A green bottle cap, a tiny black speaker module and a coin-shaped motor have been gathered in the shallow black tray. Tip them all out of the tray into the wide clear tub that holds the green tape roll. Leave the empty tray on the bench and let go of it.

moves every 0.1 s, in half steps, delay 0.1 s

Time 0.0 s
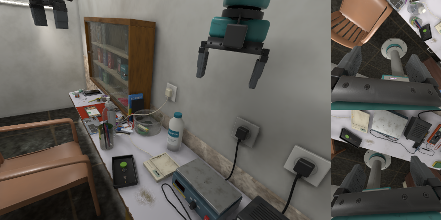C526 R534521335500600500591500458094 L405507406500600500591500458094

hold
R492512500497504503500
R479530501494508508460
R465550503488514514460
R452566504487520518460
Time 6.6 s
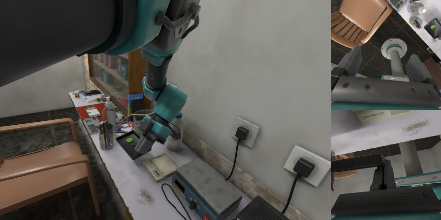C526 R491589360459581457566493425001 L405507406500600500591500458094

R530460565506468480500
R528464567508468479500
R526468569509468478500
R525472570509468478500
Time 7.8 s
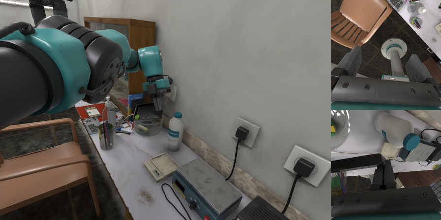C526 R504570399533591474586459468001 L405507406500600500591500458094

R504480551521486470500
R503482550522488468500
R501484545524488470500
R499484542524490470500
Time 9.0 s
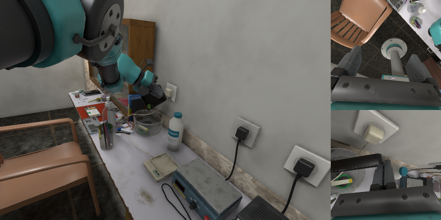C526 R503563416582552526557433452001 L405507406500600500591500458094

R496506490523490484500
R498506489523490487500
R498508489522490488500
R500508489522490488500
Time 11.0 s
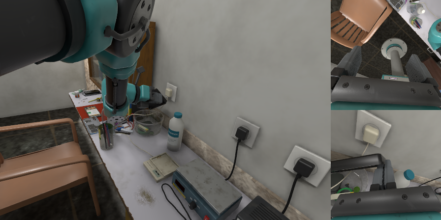C526 R503565413584532544554441440001 L405507406500600500591500458094

R500494506477518522500
R500494503477518522500
R503496500477518525500
R500498497478516526500
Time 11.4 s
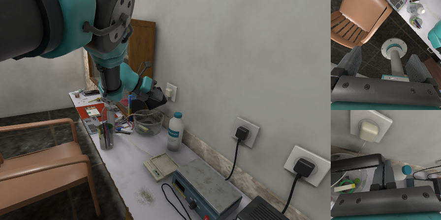C526 R503564414581553525556440443001 L405507406500600500591500458094

R499500493478514526500
R498504489478514526500
R496504484479516528500
R498506480481516529500
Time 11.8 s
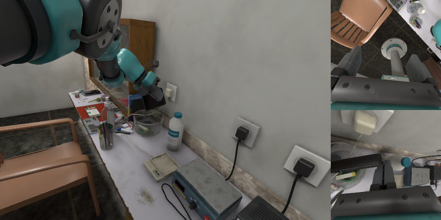C526 R503565411570571507562444446001 L405507406500600500591500458094

R498508474481514529500
R500508470483514529500
R500510467483516529500
R498512466482516531500
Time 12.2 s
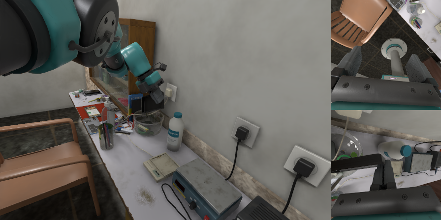C526 R503567405552585490568451445001 L405507406500600500591500458094

R497516462482514531500
R497516459485514531500
R496516457485514531500
R494518456486514532500
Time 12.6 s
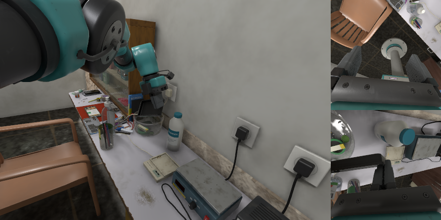C526 R502570397530592475573461443001 L405507406500600500591500458094

R493522452486516532500
R492522450488516531500
R490526446490518531500
R488528443490520531500
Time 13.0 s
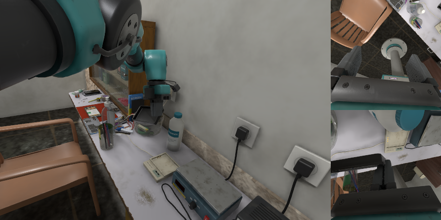C526 R500575386504594465573474437001 L405507406500600500591500458094

R484530439490520531500
R482534437492522529500
R480534434493524528500
R477538434493524528500
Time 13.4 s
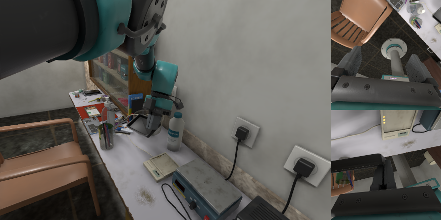C526 R495583372477589462567486427001 L405507406500600500591500458094

R472540433493524528500
R471544434493526528500
R470546435495528527500
R468550437496528525500
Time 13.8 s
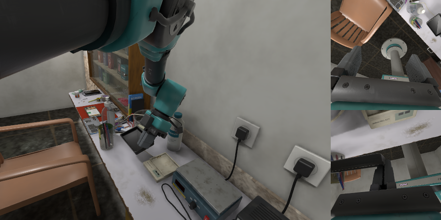C526 R489592358452580465553495415001 L405507406500600500591500458094

R465554437496528523500
R465554439495528521500
R469548447497524520500
R474540458497520514500
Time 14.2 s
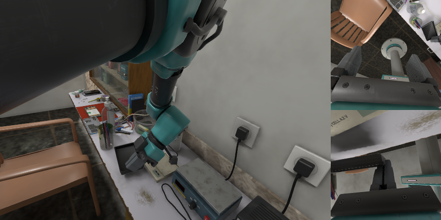C526 R481603345434570475535500406001 L405507406500600500591500458094

R484532474497514508500
R493528487
R497520494500502503500
R500512500
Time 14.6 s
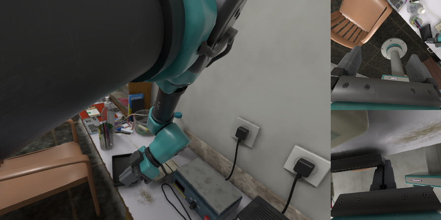C526 R478609341429567478529500404001 L405507406500600500591500458094

R501506501
R500504500
hold
hold
R499502499500500500525
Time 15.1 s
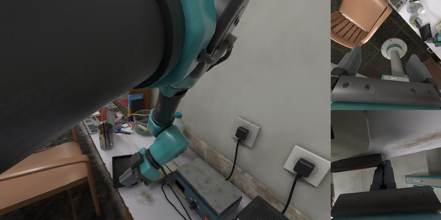C526 R479610341429567479529500404001 L405507406500600500591500458094

hold
hold
hold
hold
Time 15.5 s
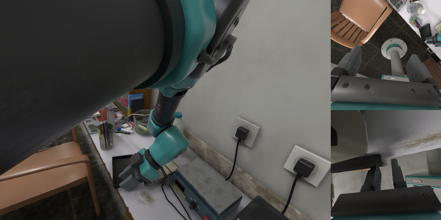C526 R479610341429567479529500404026 L405507406500600500591500458094

hold
R500492500
R500476500
R501454501
R506434503
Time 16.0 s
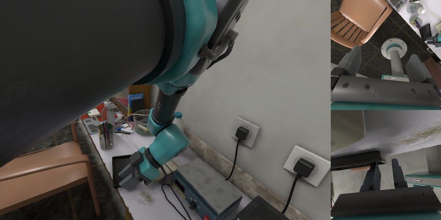C526 R479607341429567479529500404026 L405507406500600500591500458094

R513418505500500500540
R521408505499500499540
R525416506500500500540
R522436506500500500535
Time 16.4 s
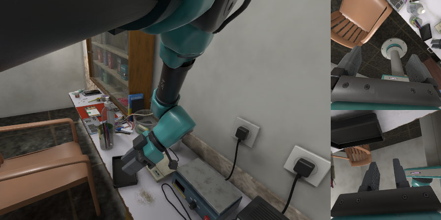C526 R482589342429567479529500404040 L405507406500600500591500458094

R515460505
hold
hold
hold
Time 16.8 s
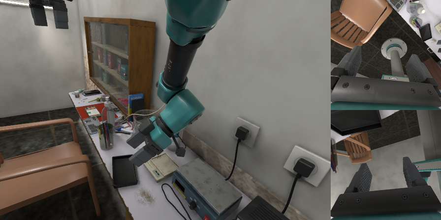C526 R485582343429567479529500404070 L405507406500600500591500458094

R500500500
hold
hold
hold
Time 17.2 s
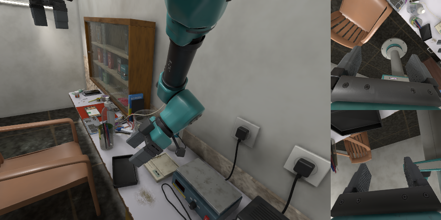C526 R485582343429567479529500404070 L405507406500600500591500458094

hold
hold
hold
hold
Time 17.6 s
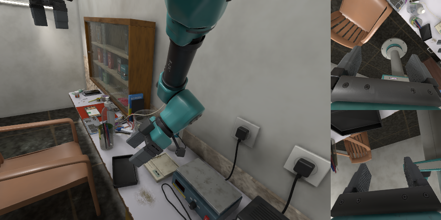C526 R485582343429567479529500404070 L405507406500600500591500458094

done
